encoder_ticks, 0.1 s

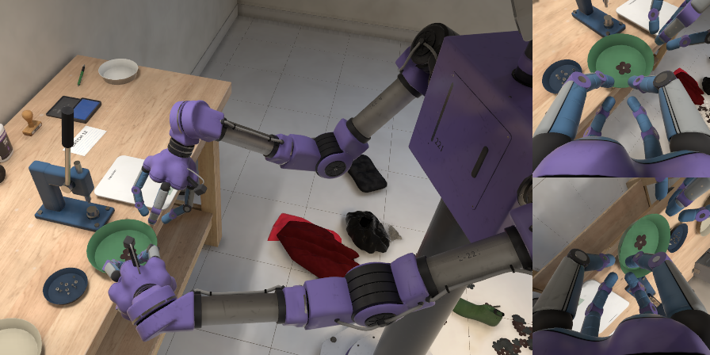R joints 31 3 89 55 -114 58, 736 -213 70, 43 24 -87, 88 -32 35, 33, tips 0 -29 178, 24 0 178, 0 23 178, -23 0 178. L joints 50 -9 43 -161 89 -146, 795 -54 57, 21 -78 -59, -58 -58 57, 42, tips 0 30 179, 31 0 179, 0 -31 179, -31 0 179. Camera 681 626 1007, -19 -69 -70, -97 22 4
2400,2079,3058,2668,748,2705,33,0,-29,178,24,0,178,0,23,178,-23,0,178,2616,1949,2537,220,3065,387,42,0,30,179,31,0,179,0,-31,179,-31,0,179

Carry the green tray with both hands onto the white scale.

2399,2081,3054,2672,756,2693,24,0,-23,176,18,0,175,0,17,175,-17,0,175,2615,1949,2538,220,3066,387,42,0,30,179,31,0,179,0,-31,179,-31,0,179
